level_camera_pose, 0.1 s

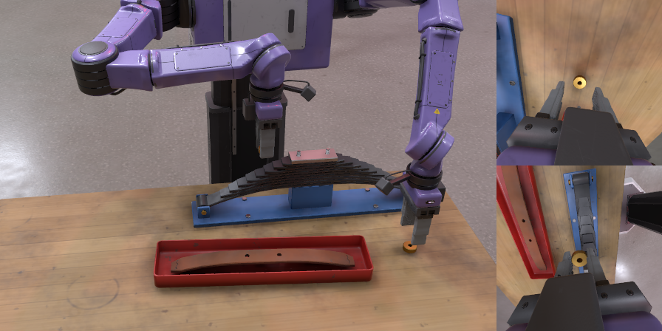R 39 706 1156, 0 100 1, -19 -1 98, 29. L 352 836 1040, 0 100 1, 14 1 -99, 54. Base. Camera 894, 0 55 84, 100 0 0
R510676539500600501481499598029 L588709510500600501514501401054 B500500500

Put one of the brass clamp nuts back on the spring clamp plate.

R523672545501600501450500587000
